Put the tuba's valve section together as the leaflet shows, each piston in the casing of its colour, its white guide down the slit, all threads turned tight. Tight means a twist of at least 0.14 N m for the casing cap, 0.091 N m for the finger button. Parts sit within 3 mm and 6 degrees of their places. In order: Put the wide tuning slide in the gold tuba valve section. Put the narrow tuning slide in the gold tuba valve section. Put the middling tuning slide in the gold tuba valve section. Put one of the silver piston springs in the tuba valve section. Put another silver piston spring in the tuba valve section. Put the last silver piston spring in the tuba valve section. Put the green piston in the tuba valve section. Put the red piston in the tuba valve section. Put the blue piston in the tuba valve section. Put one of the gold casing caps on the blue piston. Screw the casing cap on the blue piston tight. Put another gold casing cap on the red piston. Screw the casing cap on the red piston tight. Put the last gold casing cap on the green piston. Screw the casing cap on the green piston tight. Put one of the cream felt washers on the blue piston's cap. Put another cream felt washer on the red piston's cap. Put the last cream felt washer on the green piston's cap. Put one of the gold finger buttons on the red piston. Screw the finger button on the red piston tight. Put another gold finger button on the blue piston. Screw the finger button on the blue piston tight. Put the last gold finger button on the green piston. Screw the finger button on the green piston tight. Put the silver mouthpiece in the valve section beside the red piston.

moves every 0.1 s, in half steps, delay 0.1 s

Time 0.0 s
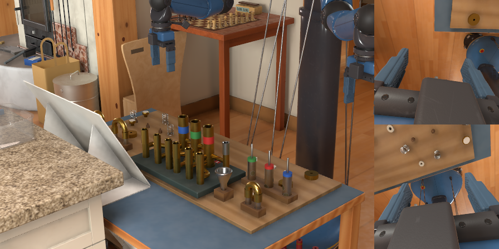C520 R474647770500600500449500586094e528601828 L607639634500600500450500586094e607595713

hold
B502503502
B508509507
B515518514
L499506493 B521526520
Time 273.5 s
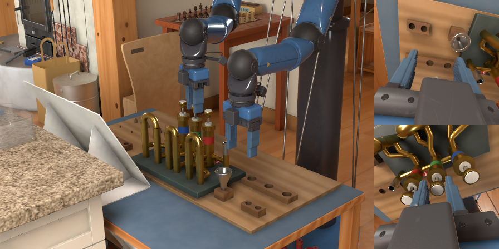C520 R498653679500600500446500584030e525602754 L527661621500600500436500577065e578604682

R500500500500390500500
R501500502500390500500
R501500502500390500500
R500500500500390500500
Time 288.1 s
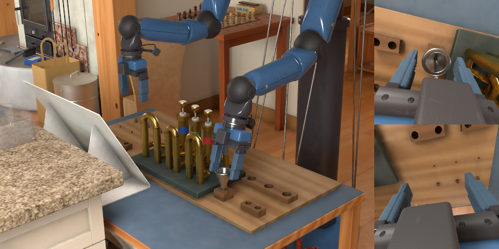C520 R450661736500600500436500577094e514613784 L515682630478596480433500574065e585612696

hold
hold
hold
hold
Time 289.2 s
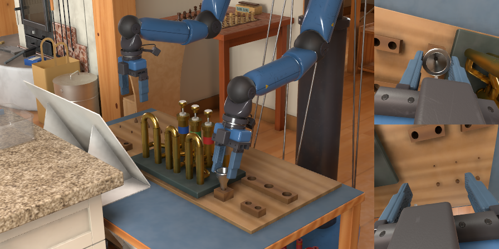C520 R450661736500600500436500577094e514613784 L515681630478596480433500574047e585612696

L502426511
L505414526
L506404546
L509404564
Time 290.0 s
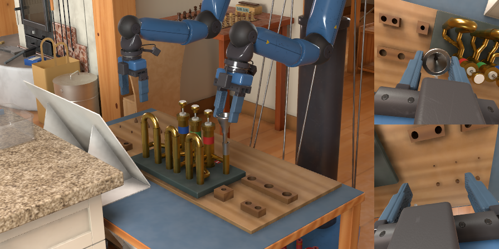C520 R450661736500600500436500577094e514613784 L518648650477595480433499574047e591617707

L503502527
hold
hold
L501506502
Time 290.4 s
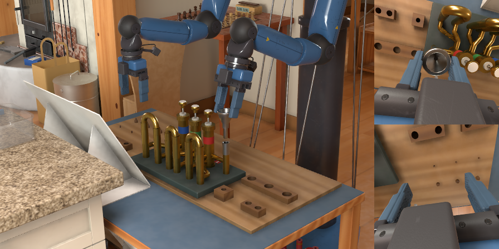C520 R450661736500600500436500577094e514613784 L519648654477595481433499574047e594618710

L502516503499500498500
L502520503
L501520502
L500526500
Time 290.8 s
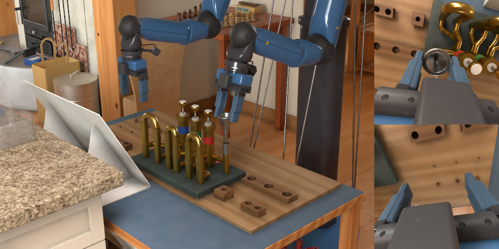C520 R450661736500600500436500577094e514613784 L519652655478595480433500574047e594619711

L500532500
L500530500
L501524502
L501512502
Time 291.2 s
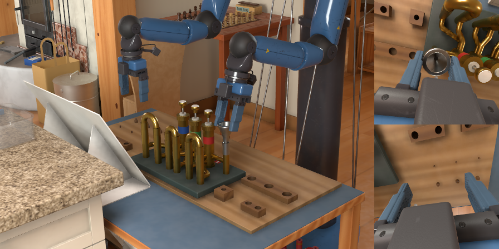C520 R450661736500600500436500577094e514613784 L519659655478596480433500574047e596619711

L501504502
hold
hold
L500498500500500500500
hold
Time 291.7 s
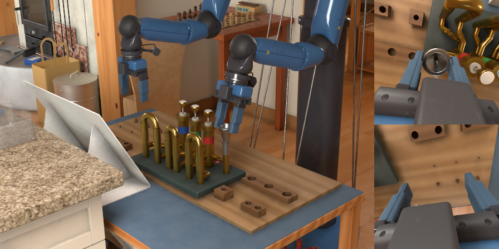C520 R450661736500600500436500577094e514613784 L519660655478595480433500574047e596619712

L500498500500500500504
hold
L500500500500500500510
hold
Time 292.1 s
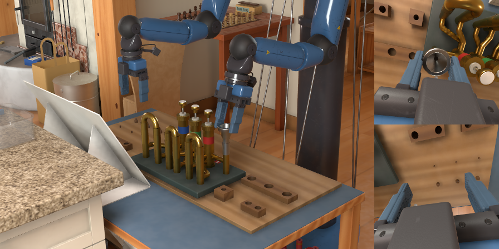C520 R450661736500600500436500577094e514613784 L519660655478595480433500574047e596619712

hold
hold
L503490501
L510468501
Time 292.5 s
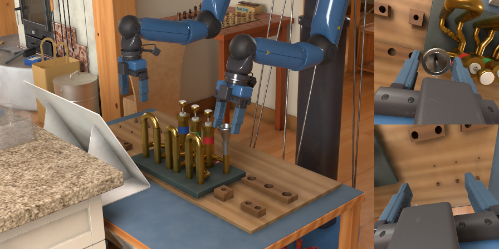C520 R450661736500600500436500577094e514613784 L519659655478595480433500574057e596619712

L532452498502500499500
L572450493
L608456489500500500538
L624464488
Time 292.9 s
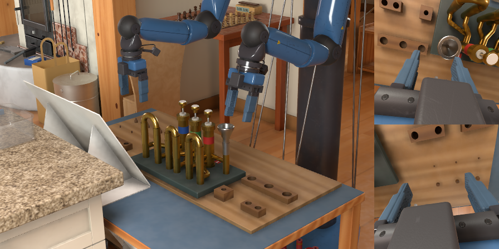C520 R450661736500600500436500577094e514613784 L530650654478596481433500574057e599620713

L616474491
L588488492
L556498494
L527502497
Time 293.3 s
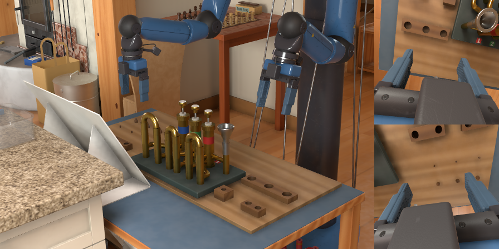C520 R450661736500600500436500577094e514613784 L552645652477595480433499574086e610622720

hold
hold
hold
hold
